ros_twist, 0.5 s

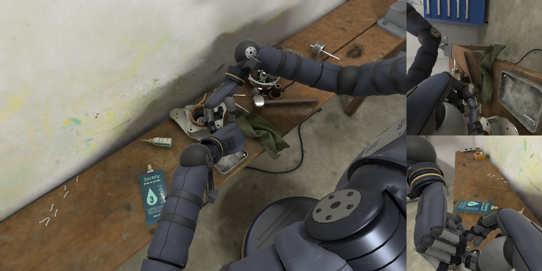R 430 98 127, -61 32 -72, 46 89 0, 18, tips 15 30 124, 24 64 126, 6 64 125, -10 40 66, -22 39 60. L 417 105 101, 60 -31 -74, 45 89 0, 0, tips 18 -40 106, 19 -54 108, 7 -45 65, -10 -42 57, -22 -41 52. Base. Camera 137 405 783, 41 -33 -85, -66 -75 -3

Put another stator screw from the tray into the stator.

right_twist: {linear: {x: -0.009, y: 0.005, z: -0.011}, angular: {x: -0.02, y: -0.04, z: 0.01}}
right_gripper: {position: 0.018}
right_thumb: {thumb_x: 0.000, thumb_y: 0.000, thumb_z: 0.000}
right_index: {index_x: 0.000, index_y: 0.000, index_z: 0.000}
right_middle: {middle_x: 0.000, middle_y: 0.000, middle_z: 0.000}
right_ring: {ring_x: 0.000, ring_y: 0.000, ring_z: 0.000}
right_little: {little_x: 0.000, little_y: 0.000, little_z: 0.000}
left_twist: {linear: {x: 0.000, y: 0.000, z: 0.000}, angular: {x: 0.00, y: 0.00, z: 0.00}}
left_gripper: {position: 0.000}
left_thumb: {thumb_x: 0.000, thumb_y: 0.000, thumb_z: 0.000}
left_index: {index_x: 0.000, index_y: 0.000, index_z: -0.001}
left_middle: {middle_x: 0.000, middle_y: 0.000, middle_z: 0.000}
left_ring: {ring_x: 0.000, ring_y: 0.000, ring_z: 0.000}
left_little: {little_x: 0.000, little_y: 0.000, little_z: 0.000}
cmd_vel: {linear: {x: 0.000, y: 0.000}, angular: {z: 0.000}}
